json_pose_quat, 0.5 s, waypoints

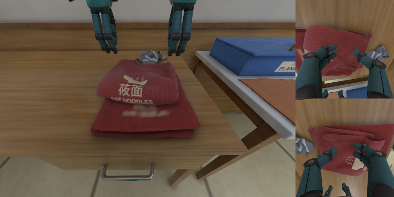R 516 -75 968, 14 0 -99, -99 -3 -14, 40, tips 0 -29 146, 12 28 147, -12 28 146. L 553 115 965, 19 0 -98, 98 1 19, 40, tips 0 29 145, 12 -28 146, -12 -28 147. Base. Head 0 42. Camera 192 0 1050, 74 0 -67, 0 -100 0
{"right": {"position": [0.516, -0.075, 0.968], "rotation": [0.048, -0.717, 0.694, -0.048], "gripper": 0.040, "thumb": [0.000, -0.029, 0.146], "index": [0.012, 0.028, 0.147], "middle": [-0.012, 0.028, 0.146]}, "left": {"position": [0.553, 0.115, 0.965], "rotation": [0.067, 0.701, 0.707, 0.066], "gripper": 0.040, "thumb": [0.000, 0.029, 0.145], "index": [0.012, -0.028, 0.146], "middle": [-0.012, -0.028, 0.147]}, "base": [0.000, 0.000, 0.000], "head": [-0.001, 0.733]}

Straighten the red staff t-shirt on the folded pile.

{"right": {"position": [0.409, -0.045, 0.933], "rotation": [0.004, -0.719, 0.695, -0.008], "index": [0.012, 0.028, 0.146]}, "left": {"position": [0.441, 0.120, 0.933], "rotation": [0.008, 0.704, 0.710, 0.003]}}
